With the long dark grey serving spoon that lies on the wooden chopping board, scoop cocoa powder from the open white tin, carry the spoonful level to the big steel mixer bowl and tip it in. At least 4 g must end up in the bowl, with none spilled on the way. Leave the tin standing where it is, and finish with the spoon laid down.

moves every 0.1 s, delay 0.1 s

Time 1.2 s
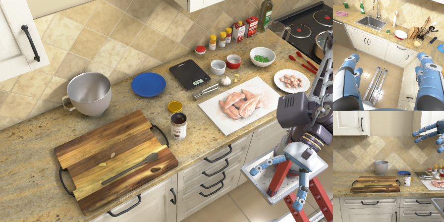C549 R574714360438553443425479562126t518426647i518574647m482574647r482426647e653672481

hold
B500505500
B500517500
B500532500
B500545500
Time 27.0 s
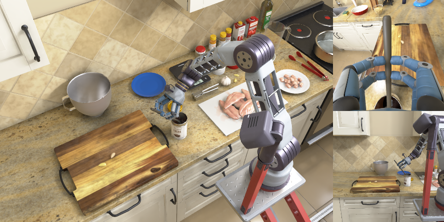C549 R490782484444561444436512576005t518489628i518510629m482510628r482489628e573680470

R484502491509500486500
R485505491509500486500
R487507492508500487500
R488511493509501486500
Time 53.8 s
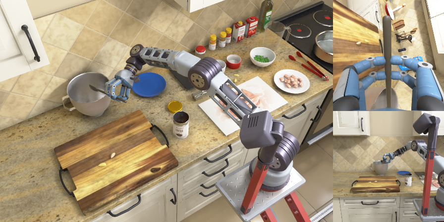C549 R435771502451539422450414488005t518489629i518510629m482509628r482489628e536724493

R502495485517501493500
R501497483516502492500
R501497481515504491500
R500498479515506490500
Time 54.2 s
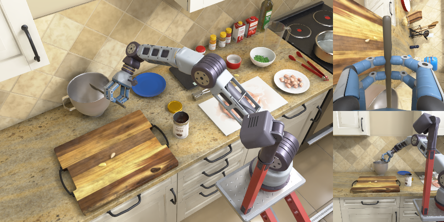C549 R435770495455562435441425470005t518489629i518510629m482509628r482489628e538712483

R499497476514508490500
R498499475513509490500
R498500475512510490500
R498501474510512491500
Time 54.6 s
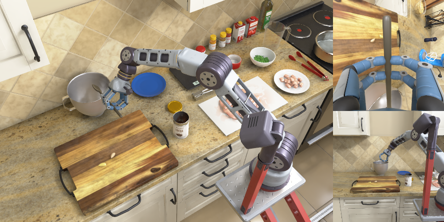C549 R435771486459579455427442464005t518489629i518510629m482509628r482489628e541700471

R497501473508513491500
R496502474507514491500
R495503474506515491500
R495503474505515491500
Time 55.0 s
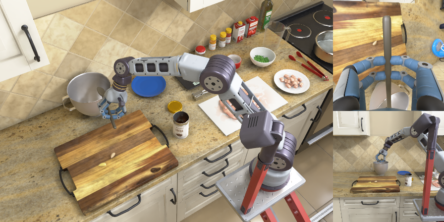C549 R434772475464589473413457475005t518489629i518510629m482509628r482489628e542694459

R495504475504515492500
R495506476503516492500
R496507477502517492500
R496509478502517492500
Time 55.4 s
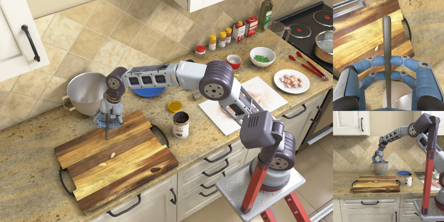C549 R432774465471594486405470494005t518489629i518510629m482510628r482489628e540694451

R497510478502516493500
R498511479501516493500
R499511480500517493500
R500513481500517494500
